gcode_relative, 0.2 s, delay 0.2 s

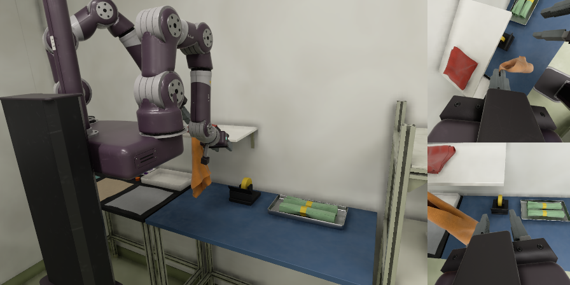R 423 -163 1157, 83 10 -55, 18 -98 9, 46. L 437 4 1256, 50 -25 -83, -85 -29 -43, 2. Base. Camera -502 -695 1480, 82 51 -27, 51 -86 -6

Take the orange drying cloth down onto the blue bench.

T1 G91 G1 X-12.7 Y5.5 Z-23.9 A0.0 B-1.4 C6.5 S48.9
T2 G91 G1 X-2.7 Y1.2 Z1.6 A3.0 B4.4 C-2.3 S0.0
